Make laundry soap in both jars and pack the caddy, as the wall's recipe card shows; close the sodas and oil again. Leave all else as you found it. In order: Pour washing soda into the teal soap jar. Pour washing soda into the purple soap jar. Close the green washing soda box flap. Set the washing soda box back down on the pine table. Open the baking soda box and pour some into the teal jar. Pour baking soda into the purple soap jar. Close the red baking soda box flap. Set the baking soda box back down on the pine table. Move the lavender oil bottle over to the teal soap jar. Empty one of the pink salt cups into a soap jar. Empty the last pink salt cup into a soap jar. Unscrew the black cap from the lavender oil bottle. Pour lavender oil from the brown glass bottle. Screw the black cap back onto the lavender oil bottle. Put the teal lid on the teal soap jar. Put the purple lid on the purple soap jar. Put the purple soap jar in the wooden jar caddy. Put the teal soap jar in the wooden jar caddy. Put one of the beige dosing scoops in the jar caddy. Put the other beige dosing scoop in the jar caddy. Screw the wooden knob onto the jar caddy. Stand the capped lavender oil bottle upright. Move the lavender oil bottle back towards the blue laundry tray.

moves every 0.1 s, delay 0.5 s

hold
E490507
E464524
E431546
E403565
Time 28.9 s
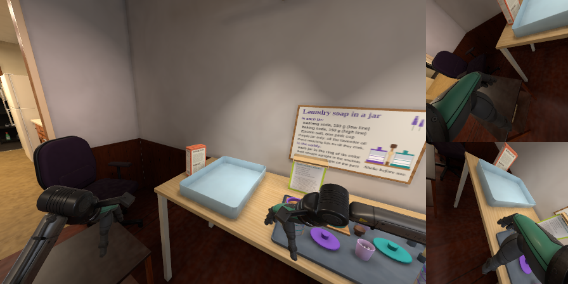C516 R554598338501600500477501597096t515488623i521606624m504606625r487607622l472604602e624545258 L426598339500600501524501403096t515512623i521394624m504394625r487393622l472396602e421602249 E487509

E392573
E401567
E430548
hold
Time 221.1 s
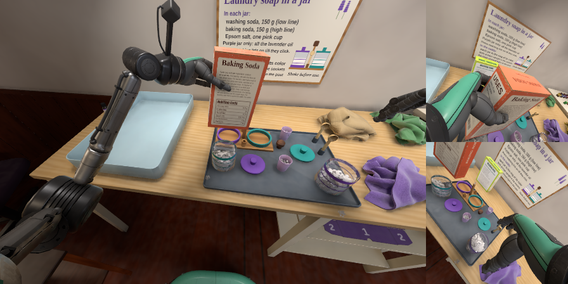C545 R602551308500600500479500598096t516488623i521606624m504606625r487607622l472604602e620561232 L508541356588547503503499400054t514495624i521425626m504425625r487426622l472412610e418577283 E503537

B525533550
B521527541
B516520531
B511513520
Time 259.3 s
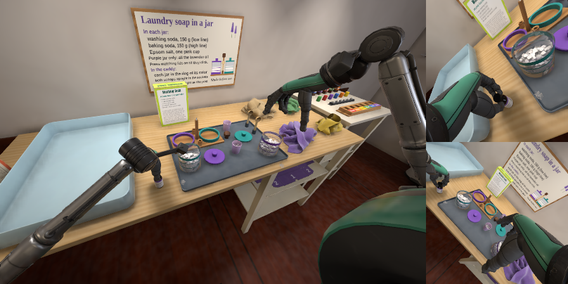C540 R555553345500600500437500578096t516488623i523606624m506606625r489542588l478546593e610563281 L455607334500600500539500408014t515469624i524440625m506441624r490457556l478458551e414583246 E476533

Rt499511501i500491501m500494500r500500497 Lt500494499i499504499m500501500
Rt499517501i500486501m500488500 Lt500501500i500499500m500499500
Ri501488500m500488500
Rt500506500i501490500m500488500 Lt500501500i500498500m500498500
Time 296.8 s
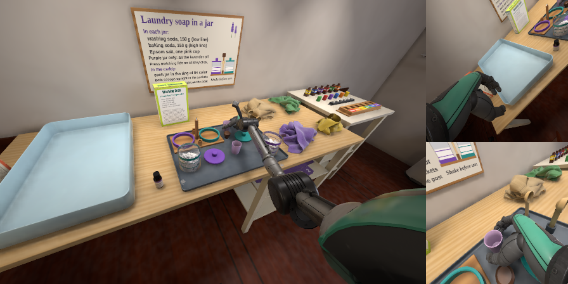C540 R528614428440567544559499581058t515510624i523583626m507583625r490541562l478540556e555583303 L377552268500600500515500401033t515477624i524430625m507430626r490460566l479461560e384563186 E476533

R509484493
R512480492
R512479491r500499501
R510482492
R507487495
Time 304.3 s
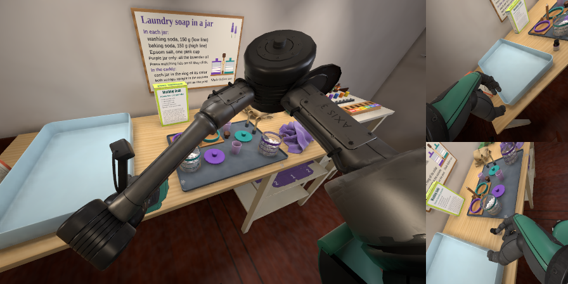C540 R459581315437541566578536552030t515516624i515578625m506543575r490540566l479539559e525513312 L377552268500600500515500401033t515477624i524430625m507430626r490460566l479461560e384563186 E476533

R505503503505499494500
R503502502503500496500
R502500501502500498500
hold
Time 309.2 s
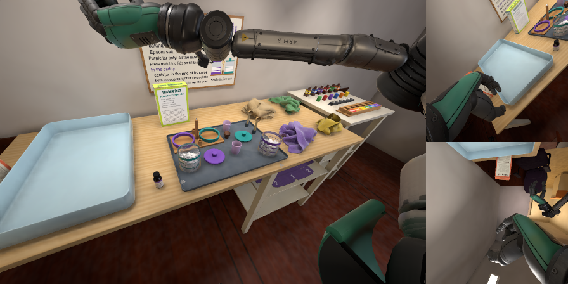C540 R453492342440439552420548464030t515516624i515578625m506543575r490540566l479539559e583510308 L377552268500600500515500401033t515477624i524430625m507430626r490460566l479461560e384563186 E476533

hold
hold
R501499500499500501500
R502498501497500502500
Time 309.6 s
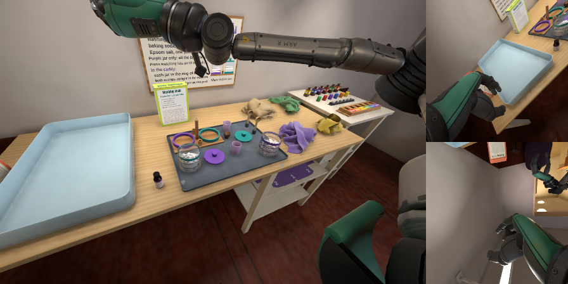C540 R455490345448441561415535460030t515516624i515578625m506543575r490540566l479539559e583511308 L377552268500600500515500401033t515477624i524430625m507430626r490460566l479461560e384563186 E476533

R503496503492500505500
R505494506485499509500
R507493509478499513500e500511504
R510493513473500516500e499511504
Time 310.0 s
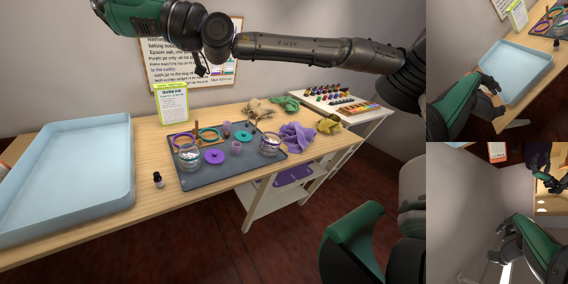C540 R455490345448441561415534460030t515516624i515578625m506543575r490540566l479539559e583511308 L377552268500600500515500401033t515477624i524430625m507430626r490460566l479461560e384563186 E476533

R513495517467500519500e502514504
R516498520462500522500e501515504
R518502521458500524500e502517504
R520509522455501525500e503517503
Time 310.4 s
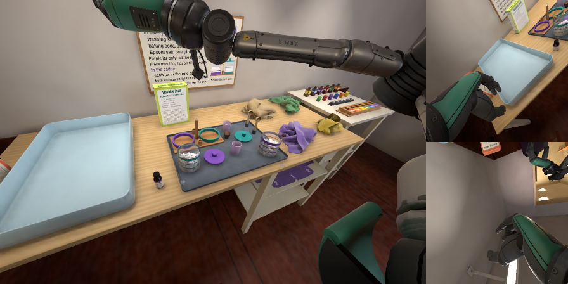C540 R457488348454449573412514454030t515516624i515578625m506543575r490540566l479539559e584513309 L377552268500600500515500401033t515477624i524430625m507430626r490460566l479461560e384563186 E476533

R521515522452502526500e503516502
R521522519450502526500e503519502
R521527514449502526500e503519501
R522533510449504524500e506518499
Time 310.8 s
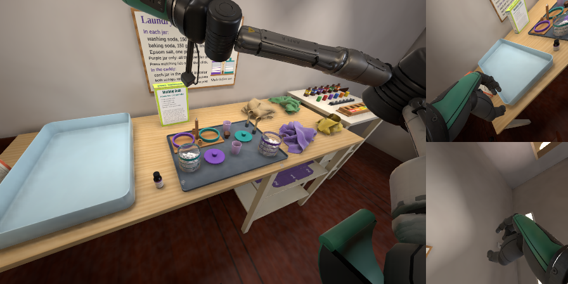C540 R464488357465484592416461462030t515516624i515578625m506543575r490540566l479539559e584519311 L377552268500600500515500401033t515477624i524430625m507430626r490460566l479461560e384563186 E476533

R525544507449509520500e507518498
R532559505452515510500e508519497
R538568502458519499500e506517497
R540568496464519492500e505514497
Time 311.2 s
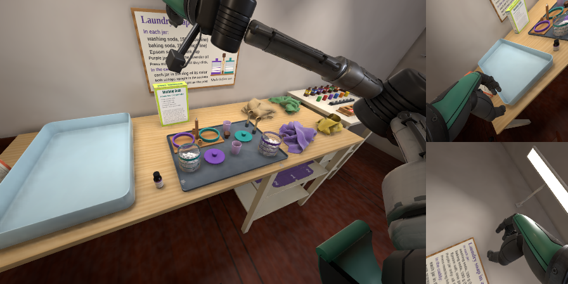C540 R473499365463539584442420511030t515516624i515578625m506543575r490540566l479539559e586527311 L377552268500600500515500401033t515477624i524430625m507430626r490460566l479461560e384563186 E476533

R539561489468517489500e507510496
R537553483472514488500e506509496
R534543481476511488500e504508497
R530534483481509488500e502506498
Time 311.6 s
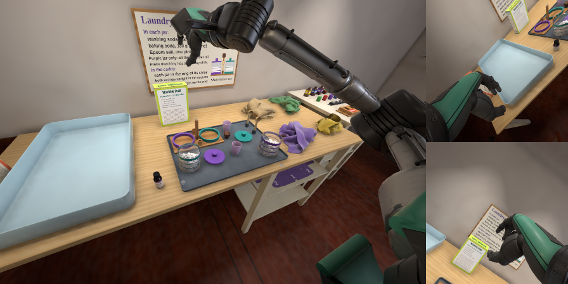C540 R487525366466581549465441573030t515516624i515578625m506543575r490540566l479539559e589535310 L377552268500600500515500401033t515477624i524430625m507430626r490460566l479461560e384563186 E476533

R524525486487507489500e500504499
R517516490491504491500
R510510493495502494500
R505504497498501497500
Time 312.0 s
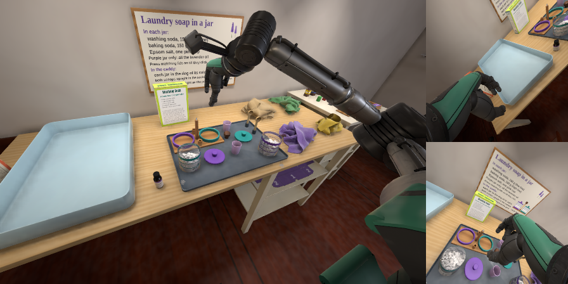C540 R504549358486598515479483596030t515516624i515578625m506543575r490540566l479539559e592539308 L377552268500600500515500401033t515477624i524430625m507430626r490460566l479461560e384563186 E476533

hold
R500499501
hold
hold
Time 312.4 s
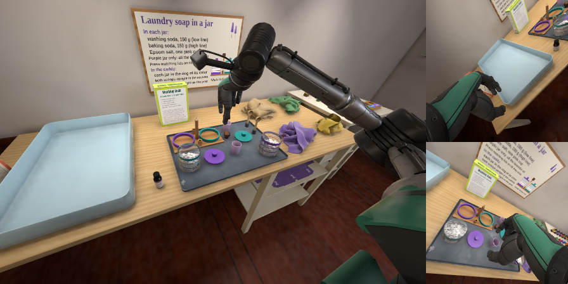C540 R512558353499600500485499599030t515516624i515578625m506543575r490540566l479539559e593541307 L377552268500600500515500401033t515477624i524430625m507430626r490460566l479461560e384563186 E476533

hold
B500499502
B500495509
B500488520
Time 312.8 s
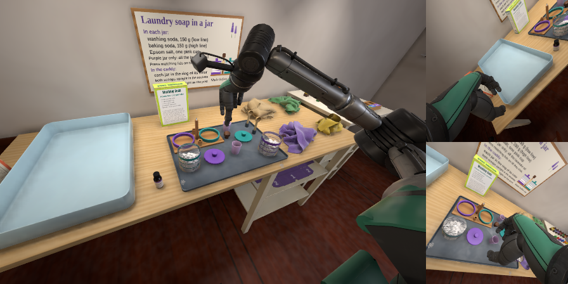C540 R513558353500600500485500599030t515516624i515578625m506543575r490540566l479539559e593541307 L377552268500600500515500401033t515477624i524430625m507430626r490460566l479461560e384563186 E476533

B500480533
B501473544
B501467553
B501463561
B502459569
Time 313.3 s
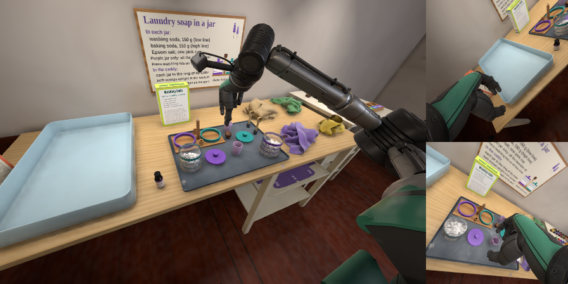C540 R513558353500600500485500599030t515516624i515578625m506543575r490540566l479539559e594541307 L377552268500600500515500401033t515477624i524430625m507430626r490460566l479461560e385563186 E476533

B503456574
B503454576
B503454577
B502455576
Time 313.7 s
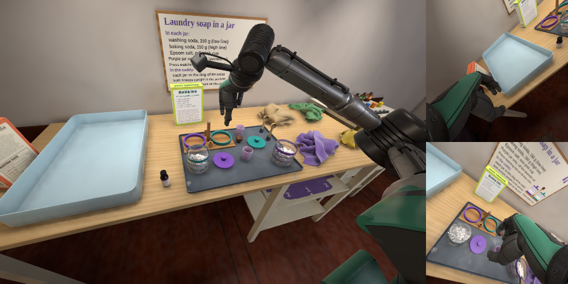C540 R513558353500600500485500599030t515516624i515578625m506543575r490540566l479539559e593541307 L377552268500600500515500401033t515477624i524430625m507430626r490460566l479461560e384563186 E476533

B502457573
B502460567
B502464560
B501469552
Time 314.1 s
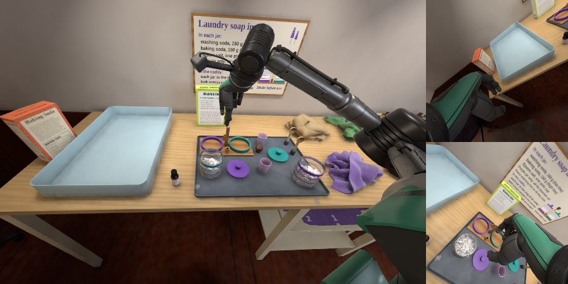C540 R513558353500600500485500599030t515516624i515578625m506543575r490540566l479539559e593541307 L377552268500600500515500401033t515477624i524430625m507430626r490460566l479461560e384563186 E476533

B501475542
B500481531
B500489519
B500496507
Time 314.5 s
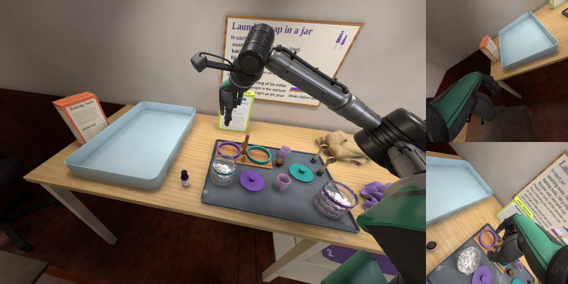C540 R513558353500600500485500599030t515516624i515578625m506543575r490540566l479539559e593541307 L377552268500600500515500401033t515477624i524430625m507430626r490460566l479461560e384563186 E476533

hold
hold
hold
hold
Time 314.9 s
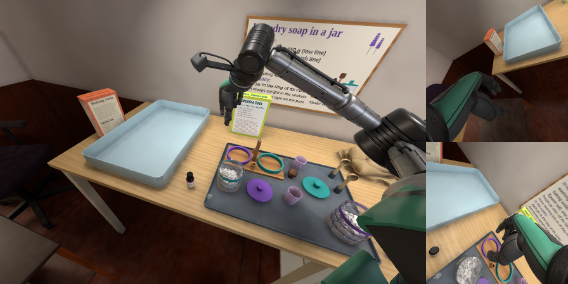C540 R513558353500600500485500599030t515516624i515578625m506543575r490540566l479539559e593541307 L377552268500600500515500401033t515477624i524430625m507430626r490460566l479461560e384563186 E476533

hold
hold
hold
hold
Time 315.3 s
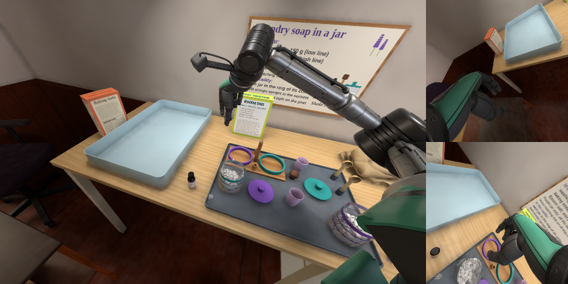C540 R513558353500600500485500599030t515516624i515578625m506543575r490540566l479539559e593541307 L377552268500600500515500401033t515477624i524430625m507430626r490460566l479461560e384563186 E476533

Lt500504501i499494502m499505497
Lt500515502i497482502m498518485
Lt500527500i496472500m499525467
Lt501528498i495473497m501520460
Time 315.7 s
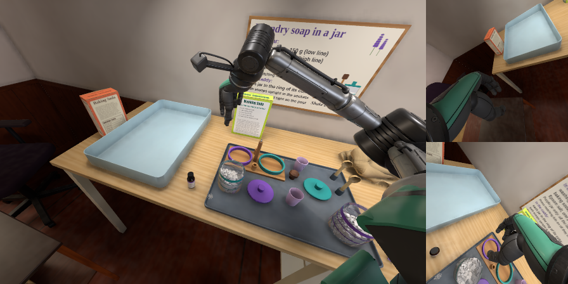C540 R513558353500600500485500599030t515516624i515578625m506543575r490540566l479539559e593541307 L377552268500600500515500401033t515477624i524430625m507430626r490460566l479461560e384563186 E476533

Lt500520497i494483496m501507470
Lm501502486
Lt500504499m500501494
Lm500500495
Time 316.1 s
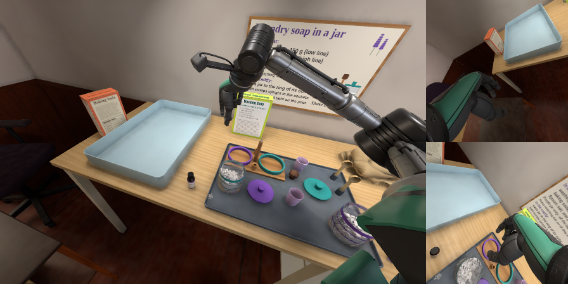C540 R513558353500600500485500599030t515516624i515578625m506543575r490540566l479539559e593541307 L377552268500600500515500401047t515492626i521411628m505449608r490460566l479461560e384563186 E476533

hold
Ri500501500
Rt500496501i501504501m500500505
Rt500488501i502511501m499506523
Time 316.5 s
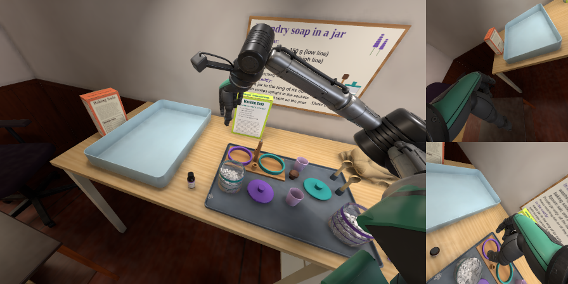C540 R513558353500600500485500599030t515516624i515578625m506543575r490540566l479539559e593541307 L377552268500600500515500401070t515512623i515396624m506457578r490460566l479461560e384563186 E476533

Rt500481500i505521500m499530544
Rt501479498i504522498m501553542
Rt501486498i502509499m504554525
Rt500491498i503505499m500534506
Rm500515500
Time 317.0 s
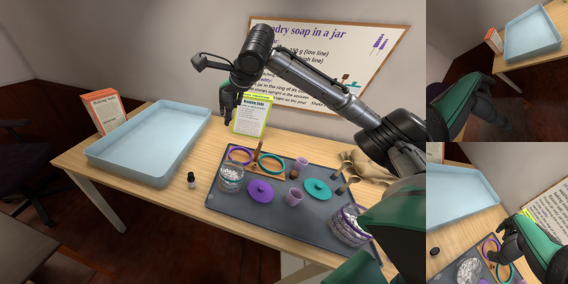C540 R513558353500600500485500599034t515513625i516581626m505543578r490540566l479539559e593541307 L377552268500600500515500401071t515512623i515396624m506456574r490460566l479461560e384563186 E476533

hold
hold
R508499498500497500500m500501500 L502506505500496498500t500498501i500502501
R518497496500493500500 L504515512499491496500t500493501i500508501
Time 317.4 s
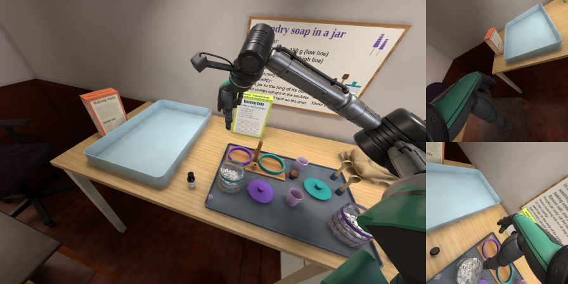C540 R513558353500600500485500599094t515491624i521603625m507597626r490540566l479539559e593541307 L377552268500600500515500401071t515512623i515396624m506456574r490460566l479461560e384563186 E476533

R533495493500488500500 L508527520498485493500t500488501i500512501
R545493491500484500500 L511536528498480491500t500486501i500512500
R553493490500482500500 L515540532498477490500i500511500
R554492489500481500500 L519539534499476491500i500512500
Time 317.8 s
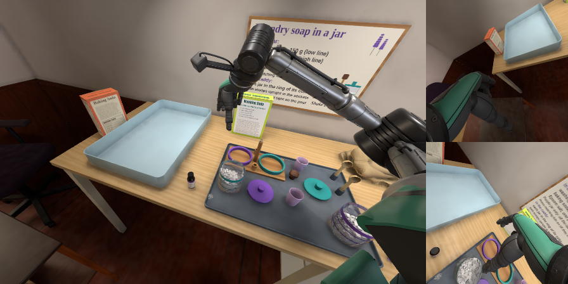C540 R513558353500600500485500599096t515488623i523605625m506606625r490540566l479539559e595541306 L377552268500600500516500401071t515512623i515396624m506456574r490460566l479461560e384564186 E476533

R553492489499481501500 L524537536501477493500t500497498i500510500e500510522
R549492490499482501500 L527535536502478494500t500492499i500504500e505520529
R537494493500486500500 L531531536503480495500t500489500i500502500
R524496496500491500500e505498481 L535527536505481496500t500497500i500505499r500500499
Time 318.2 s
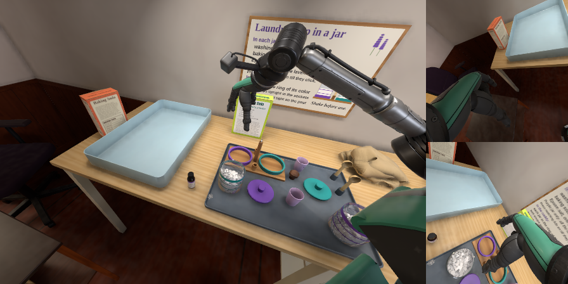C540 R528556349500600500466500594096t515488623i523605625m506606625r490540566l479539559e612535288 L381565278512599499539494408050t515498627i515410625m506456574r490460566l479461560e384564187 E476533

R512499499 L539523534507483497500t500499500i500501500r499500500
L541518533508484497500i500501500r499500500
L544513531510486497500t500494500i500505500m500500499r500500499l500500499
L547509529512487498500t500498500i500499500m500500501r501500500l500501500
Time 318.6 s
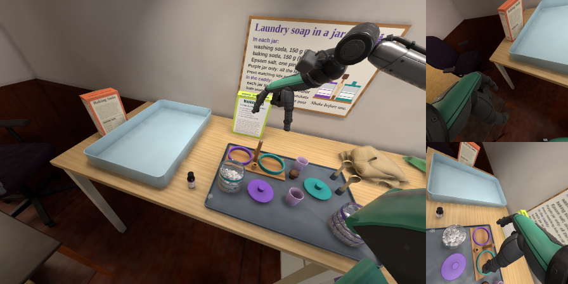C540 R550552345500600500442500581096t515488623i523605625m506606625r490540566l479539559e621526266 L392581294523597506567489426038t515491624i515420626m506456574r490460566l479461560e386571199 E476533

R500500499 L550505526513489498500t500498500m500500501l500501500
L551501524514490497500r500500501e528518524
L553498521516492496500e527516520
L554494517517493496500l500499500e528516516
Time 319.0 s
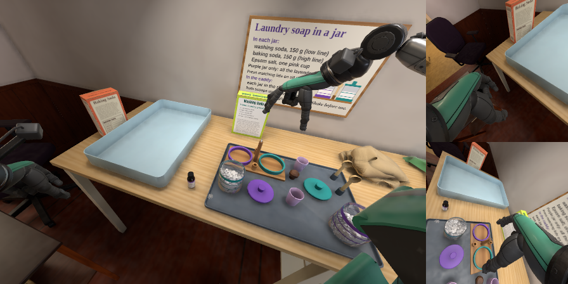C540 R555552344500600500438500578096t515488623i523605625m506606625r490540566l479539559e622527264 L409589309525594522582491444033t515488624i515423625m506456574r490460566l479461560e394582213 E476533

L554492513518495495500e529515514
L554489510519496495500e529514511
L554488505519498494500e528513507
L554485501519500493500e526511504
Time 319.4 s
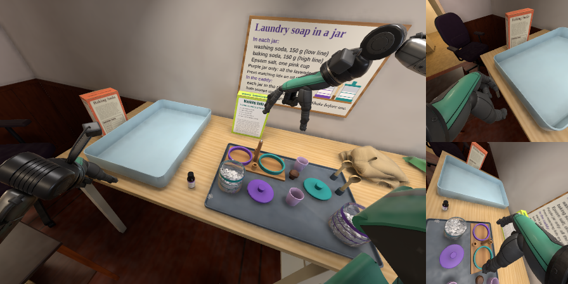C540 R555552344500600500438500578096t515488623i523605625m506606625r490540566l479539559e622527264 L431591322523587544590497457031t515485624i515422625m506456575r490460566l479462560e406590224 E476533

L554485497519502492500e524510501
L551488495518502491500e522509499
L541501496515502492500
L530517497511502495500
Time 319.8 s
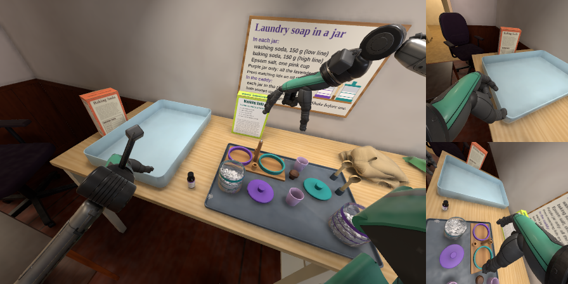C540 R555552344500600500438500578096t515488623i523605625m506606625r490540566l479539559e622527264 L455586328525569568593501464031t515485624i515422625m506456575r490460566l478461560e419596229 E476533

L516533498
L505543498502501499500e495504484
L500538498e493502487
L499526499e496501492
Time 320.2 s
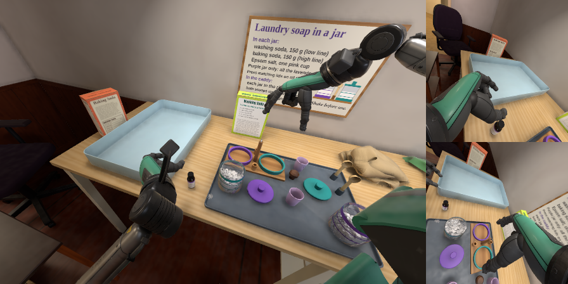C540 R555552344500600500438500578096t515488623i523605625m506606625r490540566l479539559e622527264 L478580327533545583593500463031t515485624i515422625m506456575r490460566l478461560e429600229 E476533

L499513500
hold
hold
L500499500
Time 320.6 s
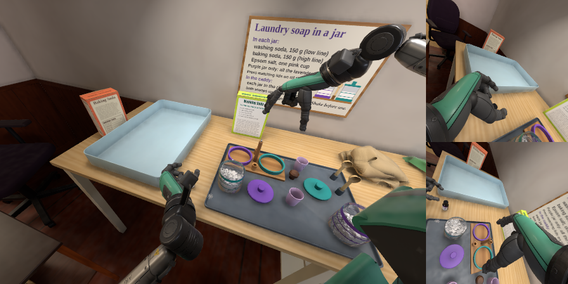C540 R555552344500600500438500578096t515488623i523605625m506606625r490540566l479539559e622527264 L484594327536537586592500461031t515485624i515422625m506456575r490460566l478461560e428603223 E476533

hold
hold
L500506503
L500514506
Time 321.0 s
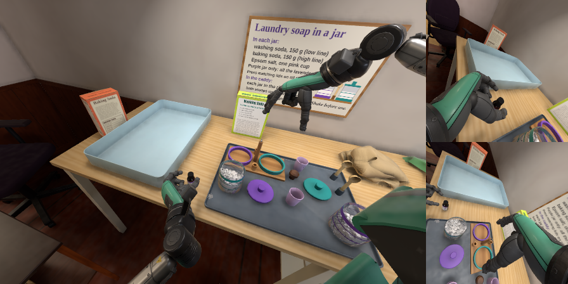C540 R555552344500600500438500578096t515488623i523605625m506606625r490540566l479539559e622527264 L484599327536537585592500461031t515485624i515422625m506456575r490460566l478461560e428603221 E476533

L499522509
L499526511499499499500
L500524510e503500504
L501519507500500500500
L501512505
L501506503
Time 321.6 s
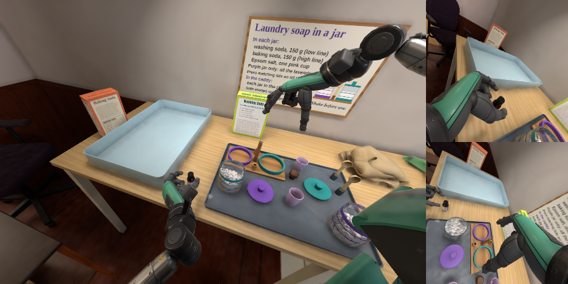C540 R555552344500600500438500578096t515488623i523605625m506606625r490540566l479539559e622527264 L484603329536537585592500461031t515485624i515422625m506456575r490460566l478461560e429603222 E476533

L501502501
hold
hold
hold
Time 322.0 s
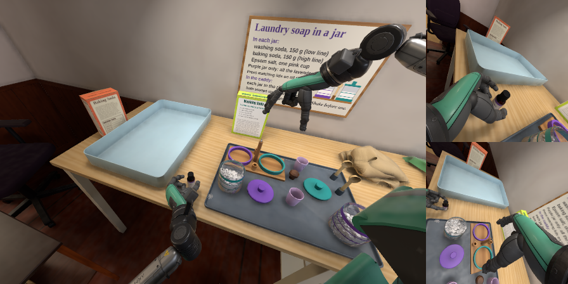C540 R555552344500600500438500578096t515488623i523605625m506606625r490540566l479539559e622527264 L484613333536537586592500461031t515485624i515422625m506456575r490460566l478461560e430603223 E476533

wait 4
L501500502t500497500i500503500
L502500505t500495500i500505500
L502500506
L502501505t500496500i500505500
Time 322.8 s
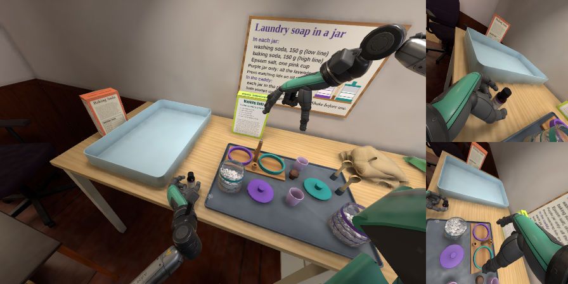C540 R555552344500600500438500578096t515488623i523605625m506606625r490540566l479539559e622527264 L484614333536538585592500461031t515485624i515422625m506456575r490460566l478461560e431603223 E476533

Lt500496500i500505500
Lt500496500
L500499500t500496500i500505500
Lt500496500i500505500
Lt500496500
